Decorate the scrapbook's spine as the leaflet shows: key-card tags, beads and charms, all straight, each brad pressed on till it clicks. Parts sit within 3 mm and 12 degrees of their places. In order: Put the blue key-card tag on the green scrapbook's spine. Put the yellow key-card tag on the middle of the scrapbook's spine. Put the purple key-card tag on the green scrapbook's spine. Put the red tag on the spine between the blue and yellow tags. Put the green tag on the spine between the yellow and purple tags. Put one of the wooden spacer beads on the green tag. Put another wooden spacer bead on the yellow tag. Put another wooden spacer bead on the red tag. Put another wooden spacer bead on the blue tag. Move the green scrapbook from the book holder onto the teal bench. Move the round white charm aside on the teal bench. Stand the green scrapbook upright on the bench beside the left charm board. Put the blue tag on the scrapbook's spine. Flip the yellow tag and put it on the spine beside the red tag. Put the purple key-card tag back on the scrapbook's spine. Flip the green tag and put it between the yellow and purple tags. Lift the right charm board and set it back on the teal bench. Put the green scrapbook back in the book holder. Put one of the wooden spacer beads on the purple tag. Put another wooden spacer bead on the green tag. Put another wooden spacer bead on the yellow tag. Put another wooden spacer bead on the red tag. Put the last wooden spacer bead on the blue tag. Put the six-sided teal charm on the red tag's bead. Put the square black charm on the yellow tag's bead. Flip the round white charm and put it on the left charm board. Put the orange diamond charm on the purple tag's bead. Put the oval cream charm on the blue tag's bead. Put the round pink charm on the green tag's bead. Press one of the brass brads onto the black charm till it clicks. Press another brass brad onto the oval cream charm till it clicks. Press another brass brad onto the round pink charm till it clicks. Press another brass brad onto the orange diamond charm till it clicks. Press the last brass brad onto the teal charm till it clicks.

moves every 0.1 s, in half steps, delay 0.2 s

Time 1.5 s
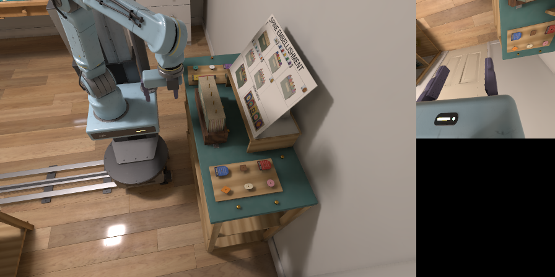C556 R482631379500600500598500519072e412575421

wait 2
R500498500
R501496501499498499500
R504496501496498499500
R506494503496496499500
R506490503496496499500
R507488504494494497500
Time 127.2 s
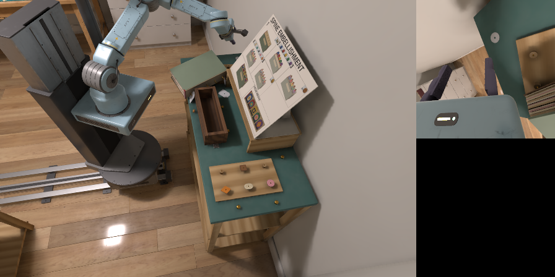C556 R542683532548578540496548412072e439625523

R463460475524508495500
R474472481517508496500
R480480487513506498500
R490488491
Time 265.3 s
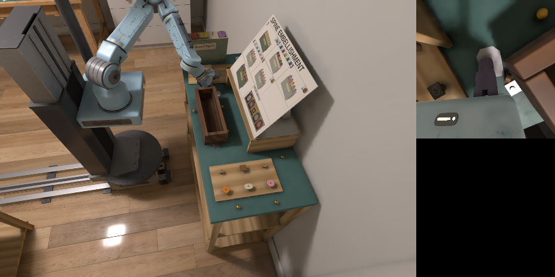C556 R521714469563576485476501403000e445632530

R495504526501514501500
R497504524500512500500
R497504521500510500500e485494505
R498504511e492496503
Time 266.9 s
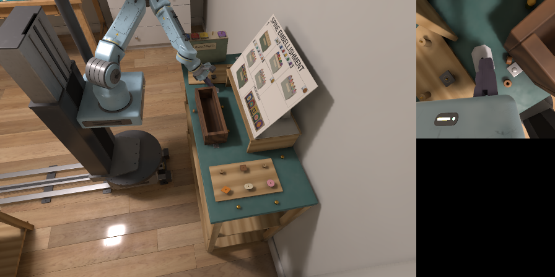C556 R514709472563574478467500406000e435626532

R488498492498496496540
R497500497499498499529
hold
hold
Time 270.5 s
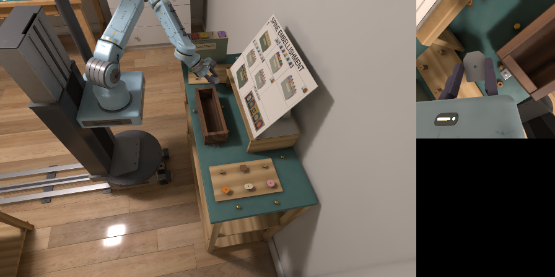C556 R516697467567572482467507406041e434619528

R485456457530520497500e492426422
R489466447531520499500e505436418
R491476435531520499500e517446413
R497482429531520499500e526456412
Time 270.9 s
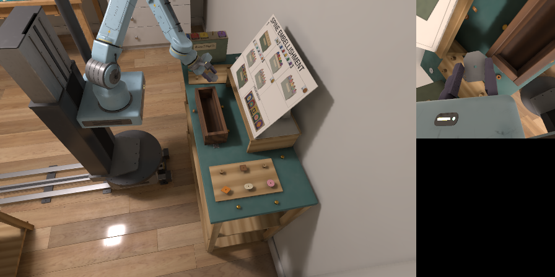C556 R513686459566575488454527415041e432601512

R497486424531520499500e528464410
R499488424531518499500e527470411
R499486421531520499500e524476411
R498486422531520499500e522480417
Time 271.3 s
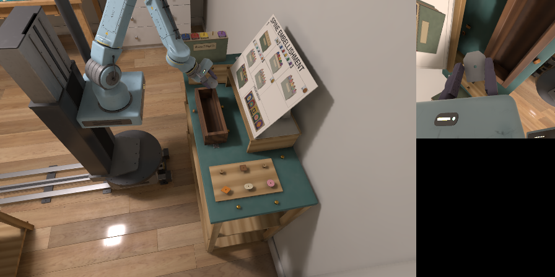C556 R512683443565576496443546432041e437591493

R498486425531518499500e522488423
R498486422531518499500e522494425
R498488422531520499500e522498431
R500490429531520499500
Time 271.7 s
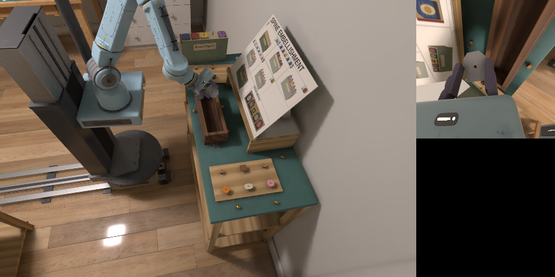C556 R511680426566575505435560453041e442586475

R500494438530520500500
R499496445530520500500
R501498452528520499500
R502502456528522499500
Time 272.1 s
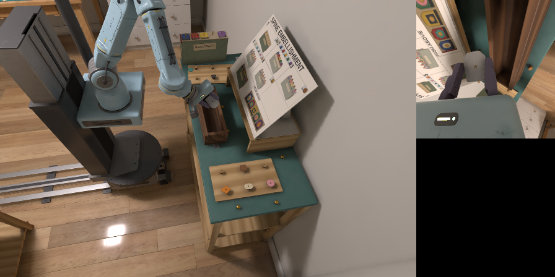C556 R511678411568573512430569479041e447586460

R503504462528522502500
R503506467528522502500
R503508470530524500500
R503510476527522500500
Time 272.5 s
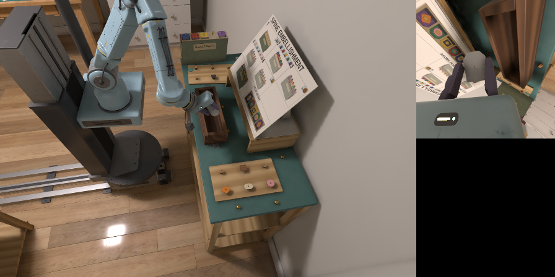C556 R512678402570570516429570506041e450588450

R503512476528522502500e517512475
R503512479528522502500
R503512479528524502500
R503512479527524500500
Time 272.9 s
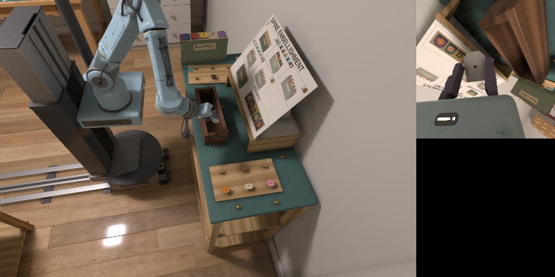C556 R512680396572566519432565534041e454591443

R505512480528522502500
R505512480528522502500
R503512479528522502500
R500512479528522502500
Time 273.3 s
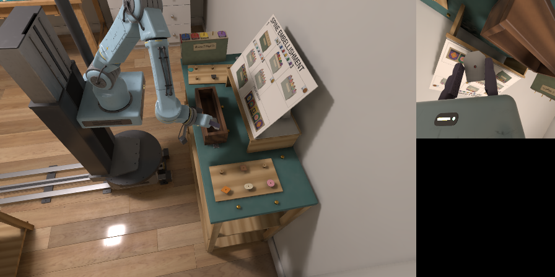C556 R513683392575563520439554558041e456593437

R503512479528524502500
R503512479528524502500
R503512479527522500500
R503512479527522500500e507514477
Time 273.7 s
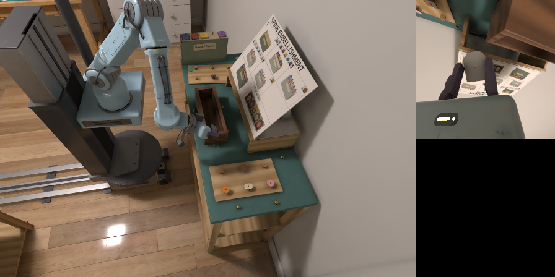C556 R514686387578560520451538578041e457595431

R503512479528522502500e509514478
R503512479528524502500
R503512479528522502500
R506520481526520502500
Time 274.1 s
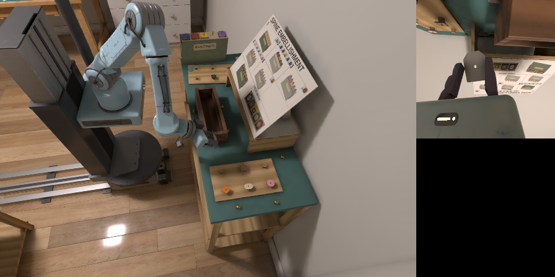C556 R515688382581556519465519592041e458598425

R508530483521518500500
R508536491516514501500
R508538497
R510540504503502500500
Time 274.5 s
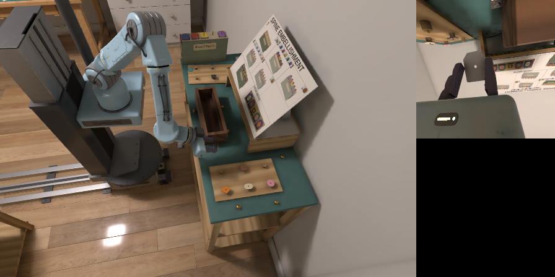C556 R516694379583553517479502598041e460602419

R509540505
R509538505
R509534505
R506522503
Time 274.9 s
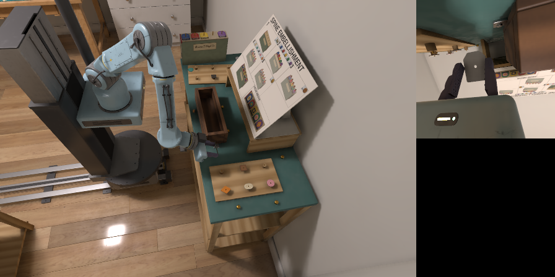C556 R518702379583553517481500598041e464607416

hold
hold
hold
R503512503e512510505
R506522503
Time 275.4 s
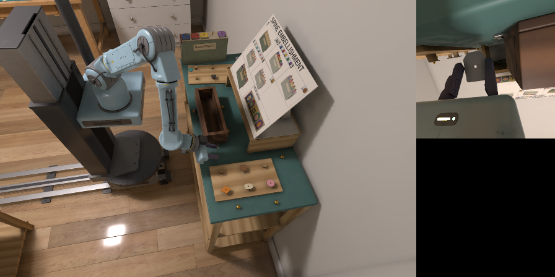C556 R519706380583553517481500598041e466611414

R506518503
R500506500
hold
hold
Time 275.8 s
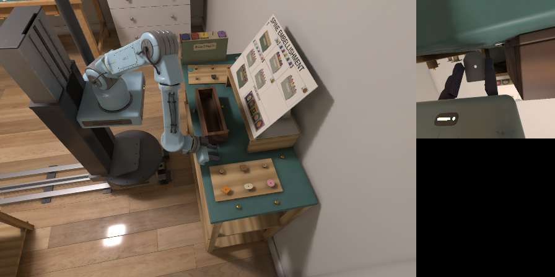C556 R520709380583553517481500598041e469613415

hold
R500502500
R500504500
R500506500
R500506500
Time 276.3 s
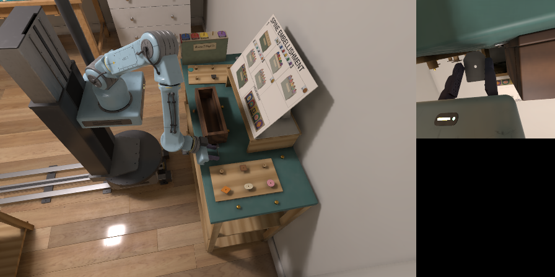C556 R520709380583553517481500598041e469614414

R500506500
R500506500
R500506500
R500500500
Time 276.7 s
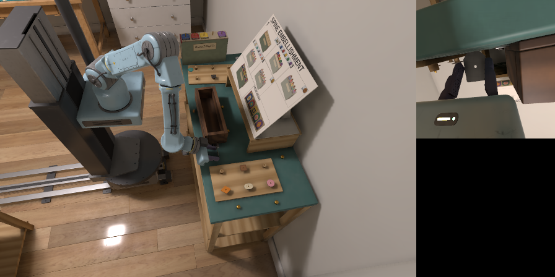C556 R520711380583553517481500598041e469614414

hold
hold
hold
hold
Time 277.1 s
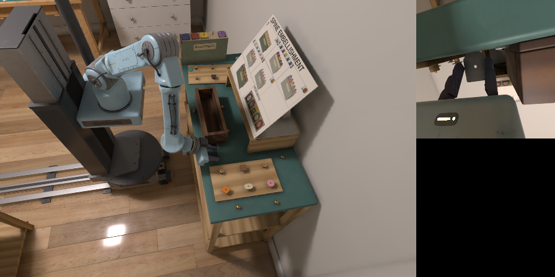C556 R520711380583553517481500598041e469615414

hold
R500500500500500500514
hold
hold
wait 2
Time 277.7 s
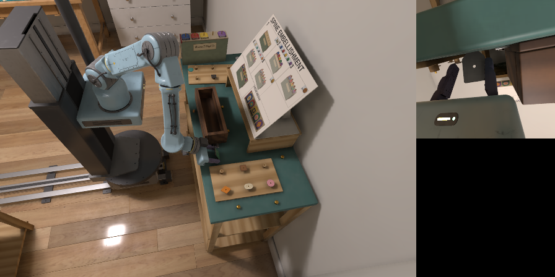C556 R520711380583553517481500598055e469615414

hold
hold
R499500504
R499500510
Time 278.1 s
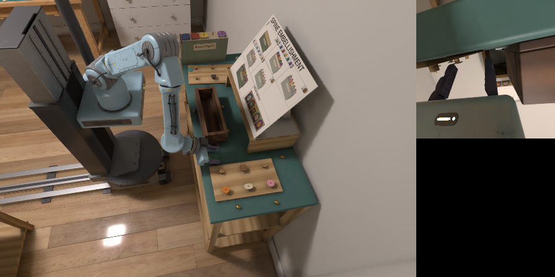C556 R520711380583553517481500598055e469615414

hold
hold
hold
R500500500
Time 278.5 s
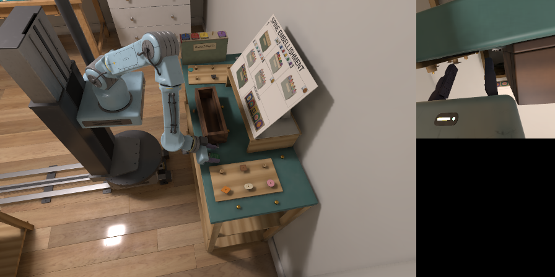C556 R520711381583553517481500598055e469614414

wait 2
R493484499
R489466498
R484454496
R484454496
R481450497499498501500
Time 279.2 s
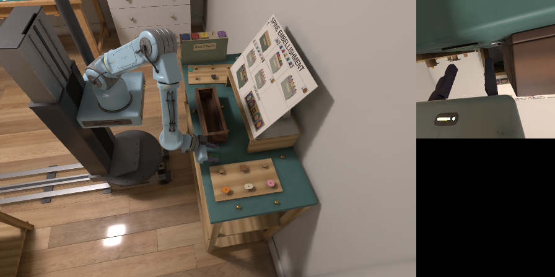C556 R519707381583553517481500598055e467611415

R481450497494496500500
R483456498484488499500
R484468499477482498500
R489480498474478498500e498490517
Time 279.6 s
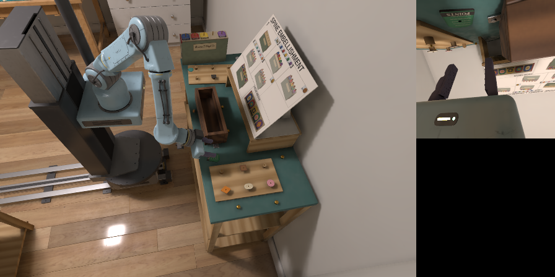C556 R515696380583554516480502598055e460603418

R490486499472476498500
R490490499470476500500
R491490498472478498500
R491492498472478498500
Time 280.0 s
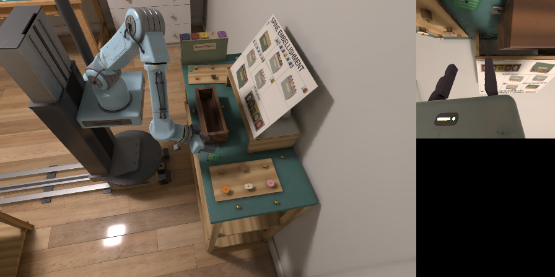C556 R512691380581556519465521591055e459600421

R493492499472478498500
R490490499473478500500
R490490499473476500500
R491492498472476498500
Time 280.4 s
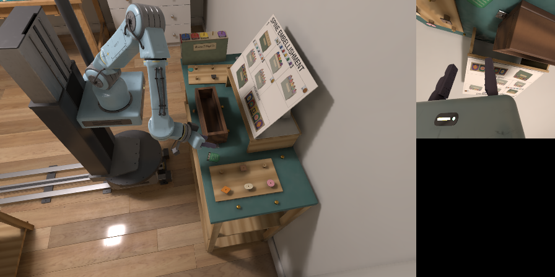C556 R510689380578560519450540577055e459599424

R491492498472478498500
R489490498472478498500
R490490499473478497500e505498515
R491490498472476498500
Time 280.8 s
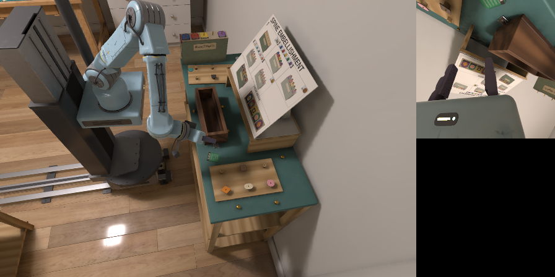C556 R507687379575563519439555557055e459598427

R491492498472476498500
R491490498472478498500
R491492498472478498500
R491492498472476498500
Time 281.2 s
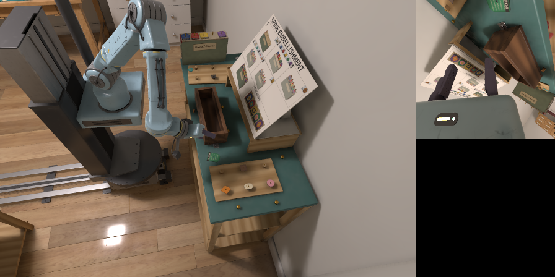C556 R505685379572566518432566532055e459597430

R491494498473476500500
R494494497473476503500
R496498496475474504497
R497502494476474505500
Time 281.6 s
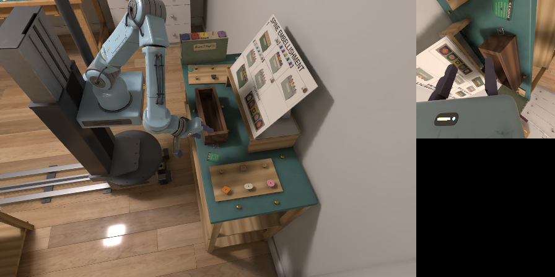C556 R503683378570569516429570505055e459597433

R498506493478472507500e517514511
R501508496481472509500
R503512494482472511500
R504512493481470512500
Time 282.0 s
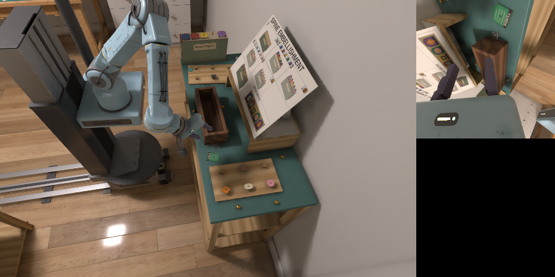C556 R503683377564575516428566477052e462598435

R504516490482470514500
R505516491484472515500
R504516493484472515500
R504514493482470514500
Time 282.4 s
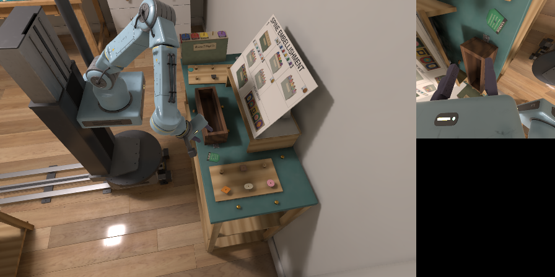C556 R503686376553583518431554453052e466602436

R504514490482470514500
R504514490484472515500
R504514493485474513500e526528510
R503508494490484508500
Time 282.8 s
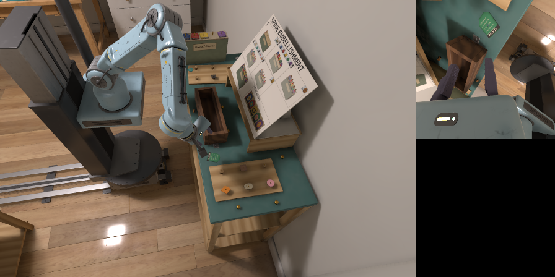C556 R504690374539590517439540432052e471607437

R501504499497494503500
R499500499
hold
R500500500499500501500
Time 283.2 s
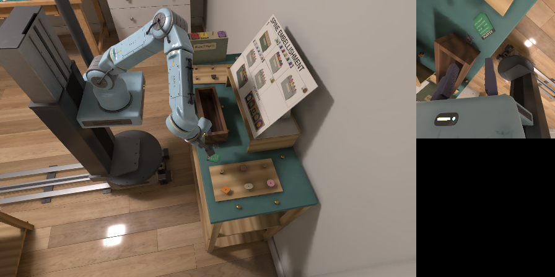C556 R505692372531594515446531422052e475611438

R501506496492488506500
R504512493485476511500
R507514490484472512500
R505514488482472514500
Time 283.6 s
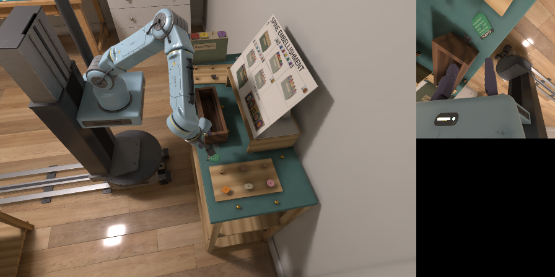C556 R505692372529595514448527419052e475612439

R502514489484472515500
R505514491484470515500
R507522490484474512500
R508532491485476511500
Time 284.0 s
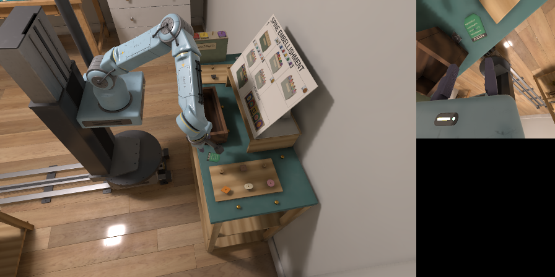C556 R506695370516598506465512407052e480618441

R510542495492486506500
R510546501497496503500
R509542502e517532502
R507530501
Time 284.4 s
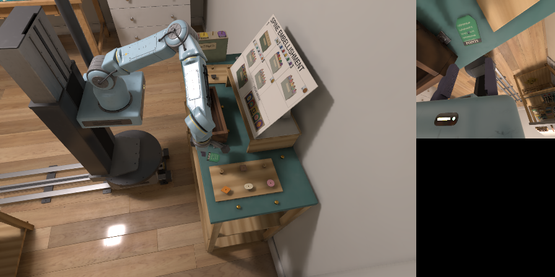C556 R508702368509600499481500402052e484625444

R504516501
hold
hold
R510508498
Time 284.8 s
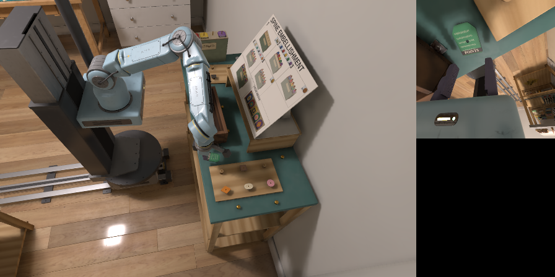C556 R509709368508600498481500402052e487630444

R522516496500498500500
R531522496
R531522496
R521522498
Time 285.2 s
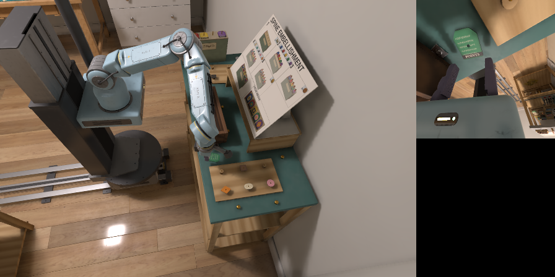C556 R511710368508600498481500402052e488631443

R511522499
R506514503
R503506506
hold
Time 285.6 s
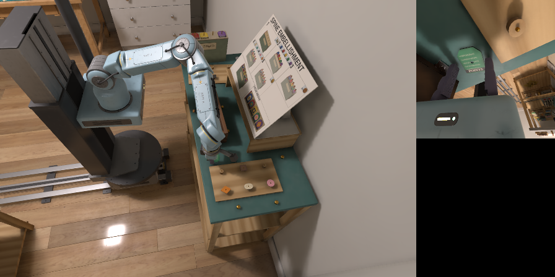C556 R516715368508600499482500402052e489636441

hold
hold
R501502501500500500490
R501502501500500500486
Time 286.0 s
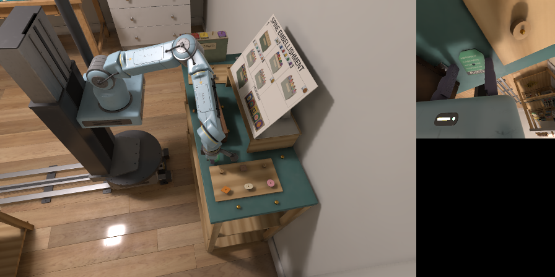C556 R517716368508600499482500402052e489636442

hold
hold
R500502500500500500493
hold
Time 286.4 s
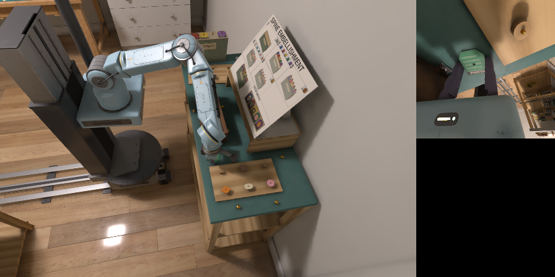C556 R517716368508600499482500402041e489636442

R500492500
R499474499
R494450500499494499500
R490426502501488499500
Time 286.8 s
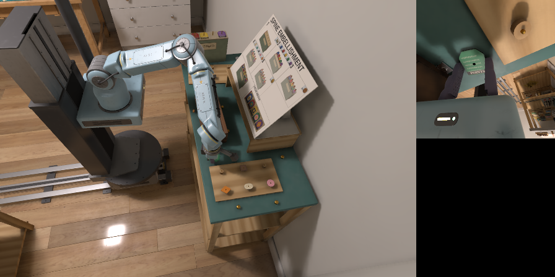C556 R517715368508600499482500402041e489636442

R486408503500484500500
R483398501500480500500e469442507
R483396509500478500500e468444511
R484400521501476501500
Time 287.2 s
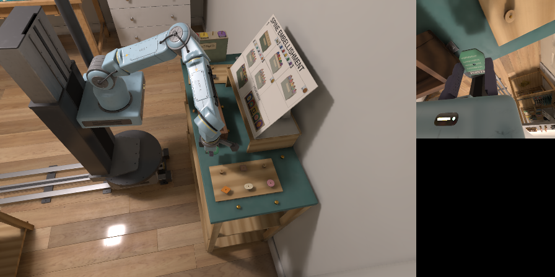C556 R514697369509600499491500400041e485626443

R488408540501472501500
R492422565500470500500
R497442586500468500500
R502462596500468500500
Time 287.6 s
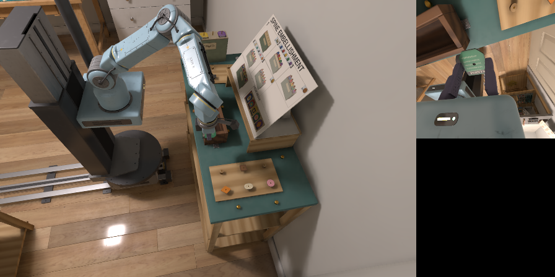C556 R511676375509600501511500401041e477613447

R505476605501466501500e467472578
R505486610500466503500
R508494607500464500500
R506498606500464500500
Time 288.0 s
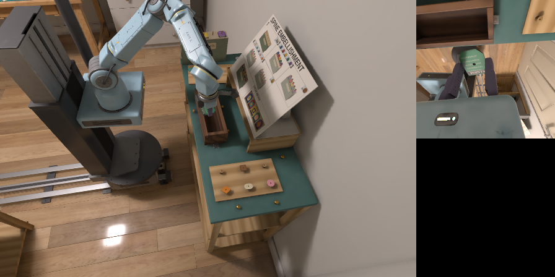C556 R511668397508600503536500407041e468604463

R508500604500464500500
R509500606501462501500e463490558
R508500604501462501500e464492554
R508500604500462500500e463492550
